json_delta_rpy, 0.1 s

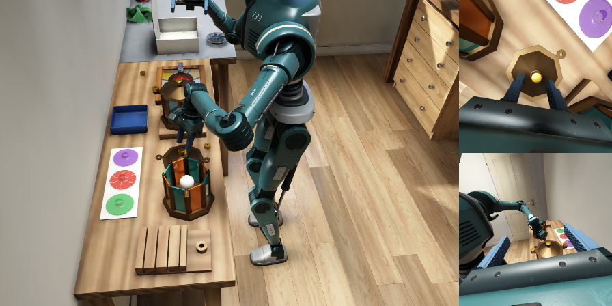R 347 -160 388, 3 100 -7, 100 -3 8, 110. L 382 231 69, 25 14 -96, 52 -85 1, 46. Base. Camera 286 1304 1033, -4 -73 -69, -100 6 0

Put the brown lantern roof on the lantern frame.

{"left": {"position": {"x": 2.1, "y": 1.1, "z": -8.2}, "rotation": {"roll": -0.2, "pitch": -0.2, "yaw": 0.0}}}
